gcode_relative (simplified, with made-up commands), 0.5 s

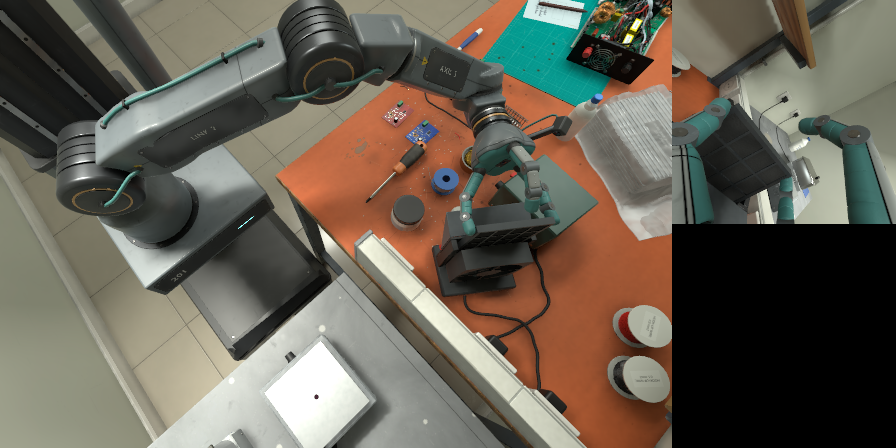R 554 437 235, 82 -58 5, -52 -69 50, 101, tips 0 -72 146, 24 14 144, -64 40 145. Camera 536 122 729, -30 19 -94, 66 75 -6

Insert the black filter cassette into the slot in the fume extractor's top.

G91 G1 X8.3 Y-6.6 Z-38.0 A9.9 B14.1 C1.1 S118.1
M100 (thumb) -0.5 -28.2 -3.3
M100 (index) 16.1 9.4 1.5
M100 (middle) -28.4 24.4 -2.8
